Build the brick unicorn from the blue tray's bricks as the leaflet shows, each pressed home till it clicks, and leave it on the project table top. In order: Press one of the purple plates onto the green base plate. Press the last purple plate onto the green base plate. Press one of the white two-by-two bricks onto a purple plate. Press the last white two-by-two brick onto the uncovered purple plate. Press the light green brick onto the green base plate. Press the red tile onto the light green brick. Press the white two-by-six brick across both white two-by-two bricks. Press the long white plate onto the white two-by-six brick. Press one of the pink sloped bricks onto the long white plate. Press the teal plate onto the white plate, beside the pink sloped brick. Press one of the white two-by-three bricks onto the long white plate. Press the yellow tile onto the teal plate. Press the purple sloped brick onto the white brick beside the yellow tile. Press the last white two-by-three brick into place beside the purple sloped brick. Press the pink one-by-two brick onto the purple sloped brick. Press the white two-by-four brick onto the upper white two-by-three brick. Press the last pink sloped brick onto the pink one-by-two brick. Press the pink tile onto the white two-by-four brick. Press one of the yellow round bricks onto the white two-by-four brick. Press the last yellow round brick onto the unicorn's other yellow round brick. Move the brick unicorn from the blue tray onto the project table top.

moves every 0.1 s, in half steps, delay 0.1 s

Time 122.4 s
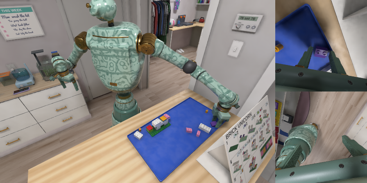C537 R366637448501600502405501532110e350610509 L621668383500600500490500401044e587595440

L505508494500500500460
L505508494500500500460
L505508494500500500469
hold
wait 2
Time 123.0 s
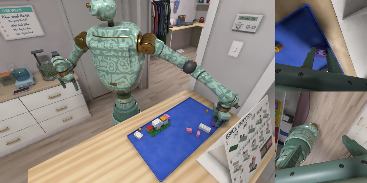C537 R365637448501600502405501532110e350610509 L621668383500600499490499401030e587595440

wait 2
L503490495
L503468495
L503436495
L501412496
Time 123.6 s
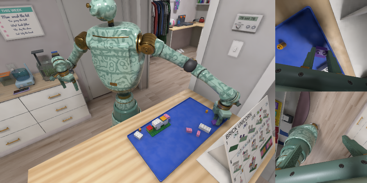C537 R366637448501600502405501532110e350610509 L621662383500600499490499400030e588593442

L499398496
L499394496502504501500
L498394494502516501500
L490402495502530501500
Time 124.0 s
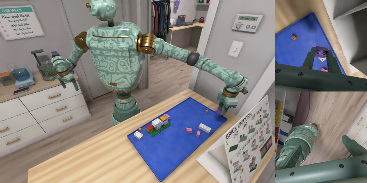C537 R365637448501600502405501532110e350610509 L620638383500600499487499401030e592583446

L463428494501546502500
L436460494501560502500
L414494492502570499500e495514533
L402518492502576501500e492522530
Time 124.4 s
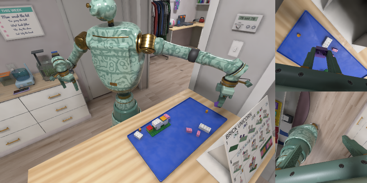C537 R366637448501600502405501532110e350610509 L612624383500600499458499409030e594579449

L400528493501578502500e490526524
L402530494501580502500e491524517
L404530493501582502500e492520509
L406528493501580504500e493520504
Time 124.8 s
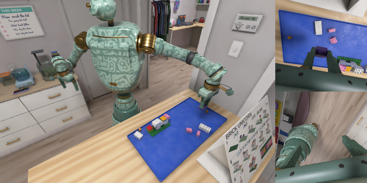C537 R366637448501600502405501532110e350610509 L588628382500600500411500454030e592584451

L406528493501580504500e493518498
L406528493501580502500e493516492
L403526491499580502500e495512483
L399528491499580502500e494512473
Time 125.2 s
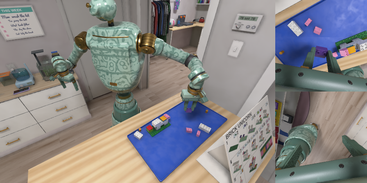C537 R366637448501600502405501532110e350610509 L568633381499600500401499512030e590588448

L397530491501578502500e495506462
L395530490501576502500e495500449
L391530491499568502500e492496438
L395530492499558502500e486500433
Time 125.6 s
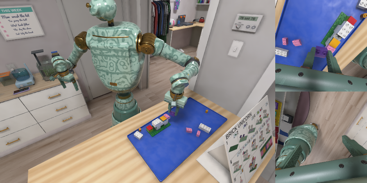C537 R365637448501600502405501532110e350610509 L545638380499600501424499565030e589589438

L419530493499542502500e481510445
L444530494499524502500e479522465
L469526495499510502500
L491520497500504500500
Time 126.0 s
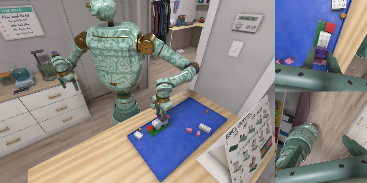C537 R366637448501600502405501532110e350610509 L528644379498600500443499582030e585593427

L501514498
hold
hold
hold
L501508498
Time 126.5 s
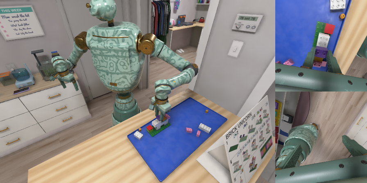C537 R365637448501600502405501532110e350610509 L528646379498600500444499583030e584595426

L501514498
L503514497
L503514497
L501514498
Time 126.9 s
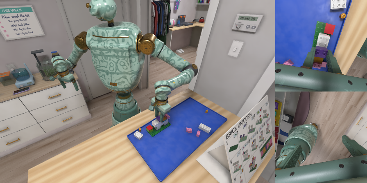C537 R366637448501600502405501532110e350610509 L528647379498600500444499583030e583596427

L501516498
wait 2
L502514499
hold
L504516499
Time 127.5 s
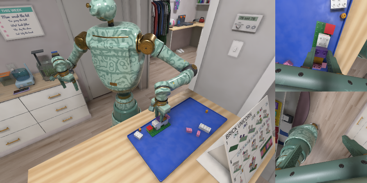C537 R365637448501600502405501532110e350610509 L528648379498600500444499583030e583596427

hold
hold
L501510498
L501506498500500500511
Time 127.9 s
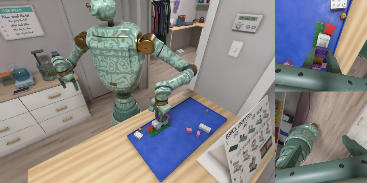C537 R365637448502600502405501532110e350610509 L528648379498600500444499583030e583596427

hold
hold
hold
L503500495
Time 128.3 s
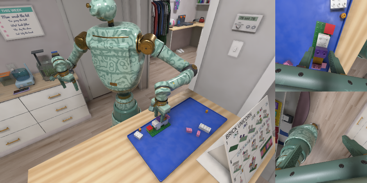C537 R366637448501600502405501532110e350610509 L528648380498600500444499583041e583596428

L501488496
L493474492500504500500
L468472478500524500500e484496455
L441478463500548500503e457522434
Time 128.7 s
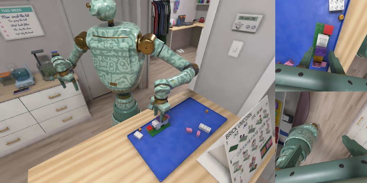C537 R366637448501600502405501532110e350610509 L526644378498600500447499585041e584594425

L432492456500566500500e439538431
L435506459499574498500e434542440
L439518464499576498500e430546454
L445528464500576500500e429546467
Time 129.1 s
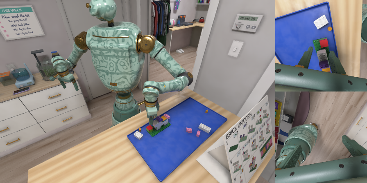C537 R365637448501600502405501532110e350610509 L512642370499600500495500600044e572602413

L450546467500576500500e428552484
L456562471499574498500e429556499
L466570477499562498500e435554513
L476572482500548500500
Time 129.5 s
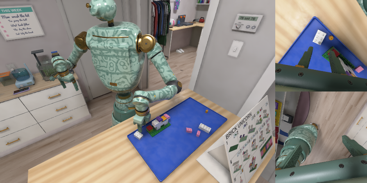C537 R366637448501600502405501532110e350610509 L501652364500600501549499587044e556613409

L488558489498526501500
L498540494
L503524497
hold
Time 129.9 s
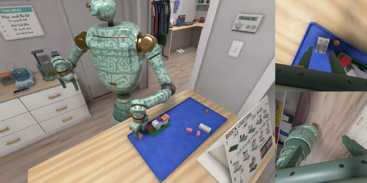C537 R365637448501600502405501532110e350610509 L498662363500600500563500578044e549620412

hold
hold
L499520498500502500500
L498534501
L498534501
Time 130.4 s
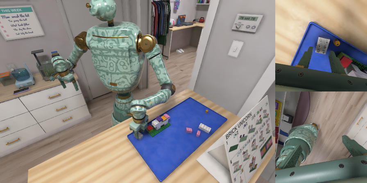C537 R366637448501600502405501532110e350610509 L498663363500600500563500577044e548621413

L501526498
L503516497
hold
hold
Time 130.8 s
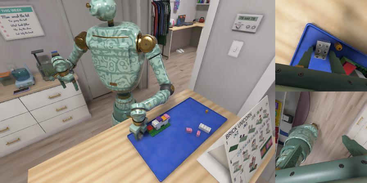C537 R366637448501600502405501532110e350610509 L497668363500600500564500577044e547622415

L501506498502500499460
L501506498502500499460
L501504498500500500469
hold
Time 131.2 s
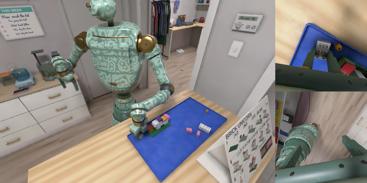C537 R365637448501600502405501532110e350610509 L498668363501600500564499577030e547622415

hold
hold
L501492496e494502502
L501472498500498500500
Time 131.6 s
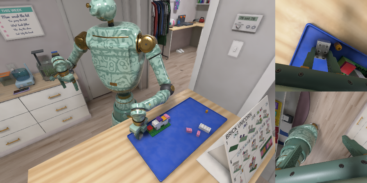C537 R365637448501600502405501532110e350610509 L498668363501600500564500577030e547622415

L509450502500482500500
L518434505501462502500
L528436508502444501500
L533448511502432501500
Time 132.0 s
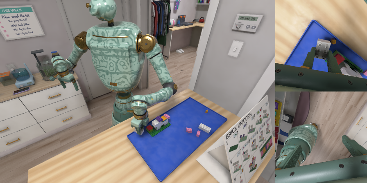C537 R365637448501600502405501532110e350610509 L500655364500600499547501588030e551619413

L533456513502428501500e554454484
L536462514502426501500e553452488
L543468516502426499500e555448496
L550474520502428499500e559446507
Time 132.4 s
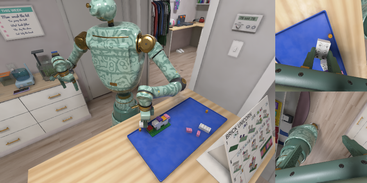C537 R365637448502600502405501532110e350610509 L507645368500600500494500600030e563609410

L557484524502430501500e563448521
L562496525501434502500e560452532
L549518519500458500500
L530536510502482499500
